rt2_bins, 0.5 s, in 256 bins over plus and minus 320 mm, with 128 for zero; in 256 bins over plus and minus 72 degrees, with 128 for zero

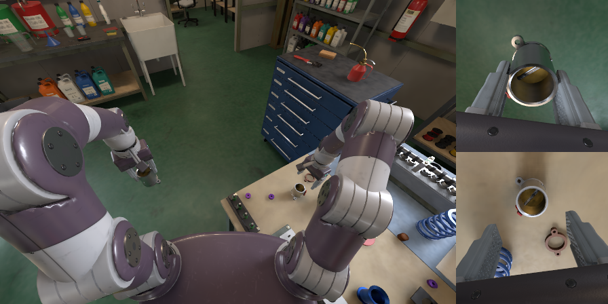R 404 -357 909, -1 1 -100, 88 47 0, 76. L 327 281 1093, 0 0 -100, -54 84 1, 50. Base. Head 0 52. Camera 17 -1 1603, 61 0 -79, 0 -100 0

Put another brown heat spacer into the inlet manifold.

0 156 101 107 128 128 130 49 128 128 128 128 128 128 145 128 128 128 128 128
